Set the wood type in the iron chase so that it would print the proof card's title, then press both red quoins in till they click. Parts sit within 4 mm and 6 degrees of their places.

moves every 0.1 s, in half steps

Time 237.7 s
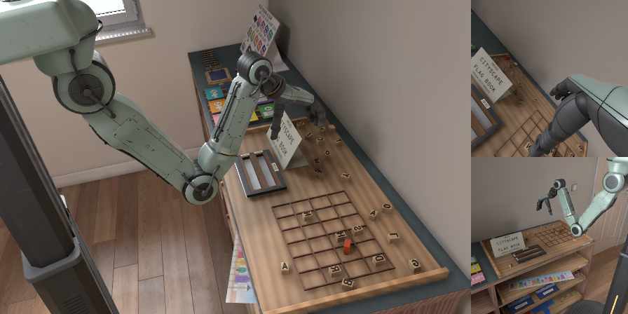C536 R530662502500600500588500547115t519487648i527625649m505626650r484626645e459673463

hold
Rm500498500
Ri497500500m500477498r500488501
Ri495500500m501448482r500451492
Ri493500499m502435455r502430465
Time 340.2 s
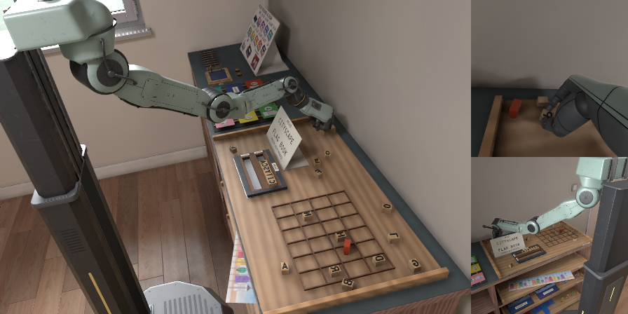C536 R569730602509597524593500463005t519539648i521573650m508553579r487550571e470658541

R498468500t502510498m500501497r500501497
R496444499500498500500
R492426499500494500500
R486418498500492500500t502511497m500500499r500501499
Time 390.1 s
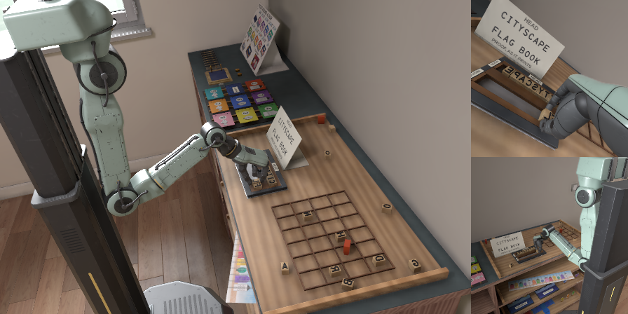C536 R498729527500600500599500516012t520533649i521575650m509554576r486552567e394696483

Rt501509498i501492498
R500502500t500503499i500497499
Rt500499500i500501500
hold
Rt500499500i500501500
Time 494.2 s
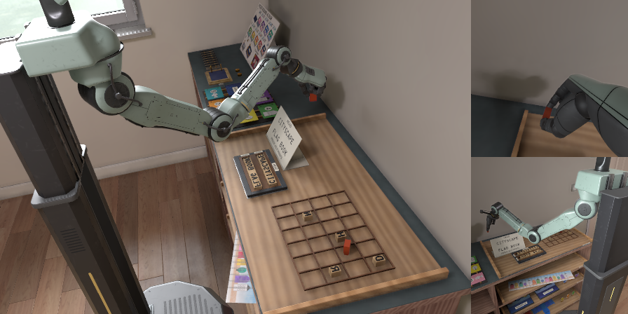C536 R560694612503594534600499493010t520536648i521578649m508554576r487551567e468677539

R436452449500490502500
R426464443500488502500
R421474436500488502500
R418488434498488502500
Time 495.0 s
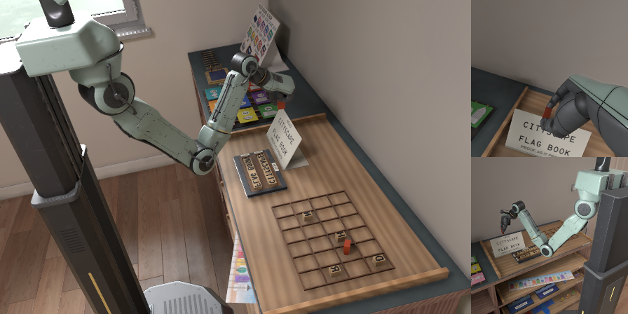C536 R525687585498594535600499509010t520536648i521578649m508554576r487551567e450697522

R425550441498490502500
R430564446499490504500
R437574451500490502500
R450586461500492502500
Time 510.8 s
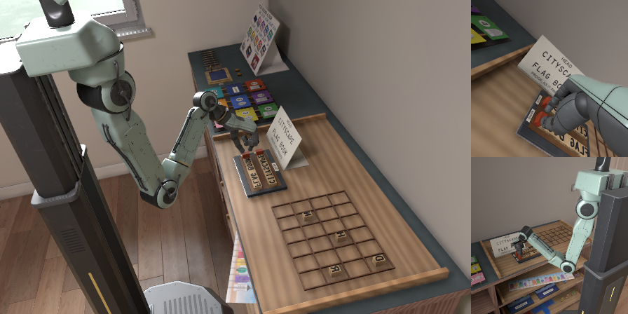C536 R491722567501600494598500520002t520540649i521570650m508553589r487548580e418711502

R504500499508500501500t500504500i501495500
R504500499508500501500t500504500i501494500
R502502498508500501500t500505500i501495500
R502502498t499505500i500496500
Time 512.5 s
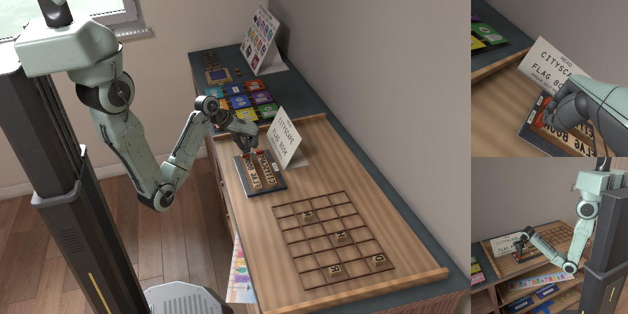C536 R492723567500600501598500520000t518547648i523560650m508553580r487549571e417711500

R502510498i501495498r500501498
R504496501t501509497m500500499r500501498
R528484505i501495498m500500499
R553476509t500504498i500502500m500501497r499501498
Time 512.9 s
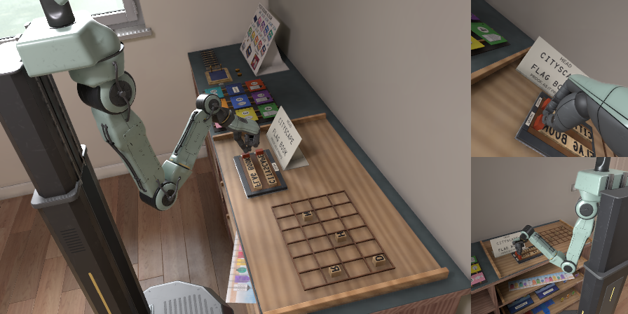C536 R495721567500600500598500520000t519546648i524559649m508553578r487550569e419711502

R559490512t500502499i500504501m500500501r500500501
R553512511m500499503r500499503
R532514505m500499504r500499504
R510504502t500503498m500499503
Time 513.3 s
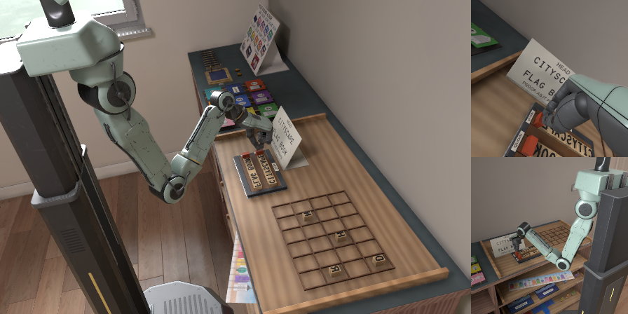C536 R505722569499600500598501520000t519545648i524560650m508553580r487550571e425709507

hold
Rm500500501r500500501
hold
R500504502i500503500
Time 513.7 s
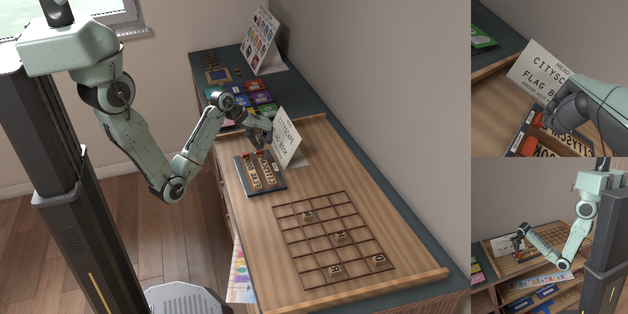C536 R505722569500600500598500520000t518545647i524560650m508553582r486550573e425709506

R500508500
R500510500
R500510500
R500512500t500505499i500502500m500500501
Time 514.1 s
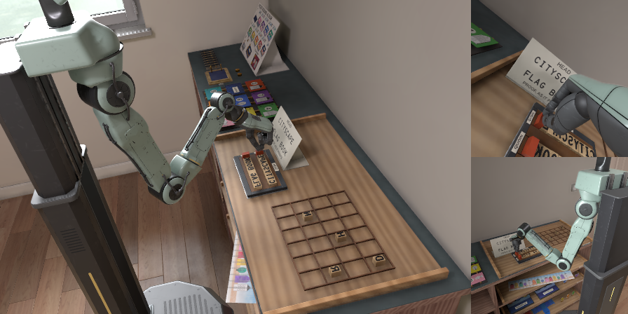C536 R505723569500600500598500520000t518545647i524559650m508553582r486550573e425709506

R500516500t501509498i501497499m500500499
R500518500t501512497i501495497m500500497r500501498
R500522498r500501497
Rt502510497m500500496
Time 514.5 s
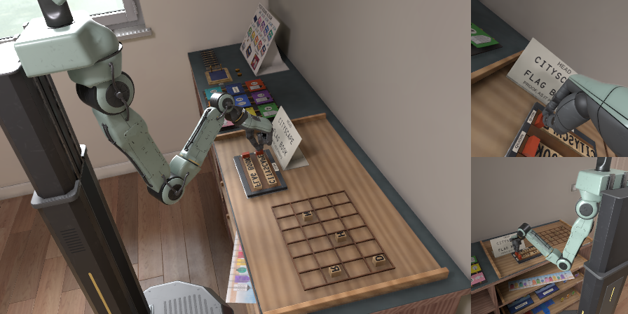C536 R505723569500600501598500520000t518546647i525558649m508553580r486551571e425709506

Ri501497498m500501497r500501497
Ri501497498
Rt501509497i500498498m500501498r500501498
R502520500i500498498r500500499
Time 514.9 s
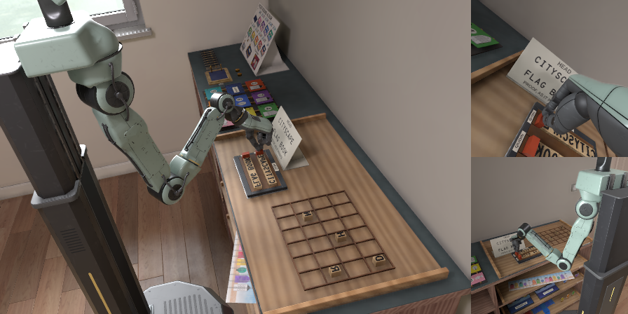C536 R505723569500600501598500520000t518546647i526558649m508554576r486552568e425709506

R502508500t501500498i500505500m500500502r500499501
R502492498t500484501i499522504m500498508r500497507
R504470503t500471501i498532503m500500509r500499508
R507452509i498532501m500500507r500500508
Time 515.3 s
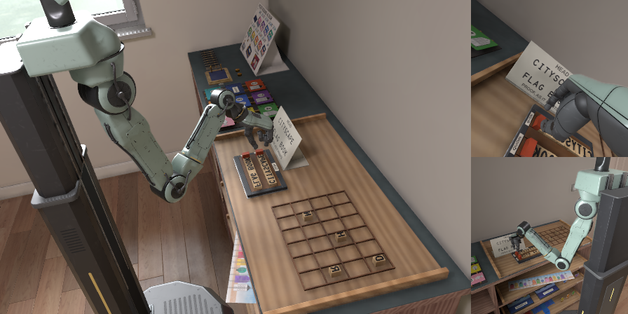C536 R506719570500600500598500520021t518527648i525582653m508553584r486550575e426709507

R510436516i497519498m500500507r500499506
R514426523t501496500i497507498
R518422525i497501499
R520422528t501502501i498499500
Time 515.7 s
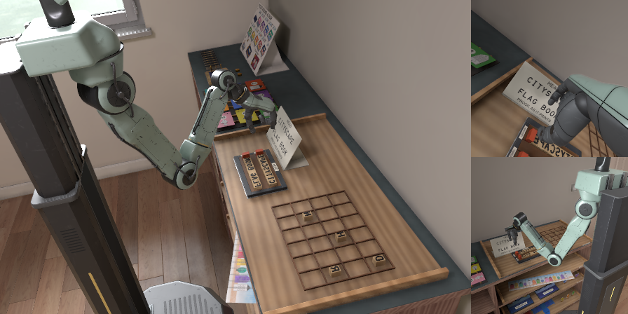C536 R509702575500600500598500520036t518518648i521594650m508552589r486548579e435704517

R516436523i499498500
R512456516i499498500
R505476509t500501500
Rt500501500
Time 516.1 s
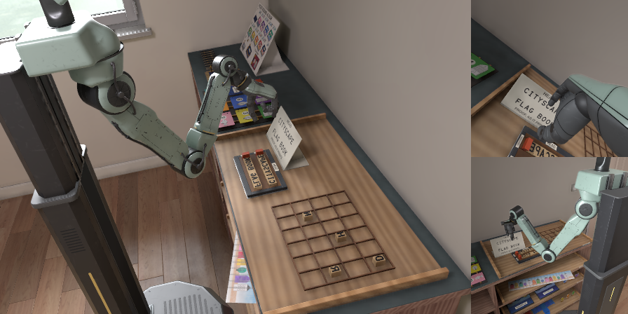C536 R511694578500600500598500520033t519520649i520592651m508552589r486548579e442700525

R500500500
hold
Rt501502500i500499499
hold
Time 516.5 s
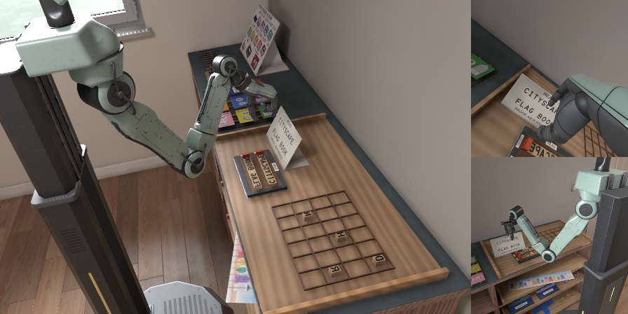C536 R511694578500600500598500520032t519521649i520591650m508552589r486548579e442699525

hold
hold
hold
hold
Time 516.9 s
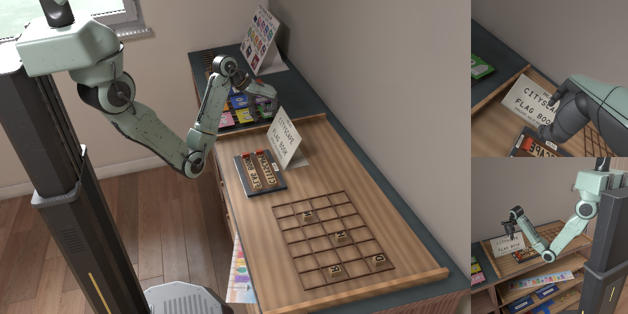C536 R511694578500600500598500520031t520522649i520591650m508552589r486548579e442700525

done
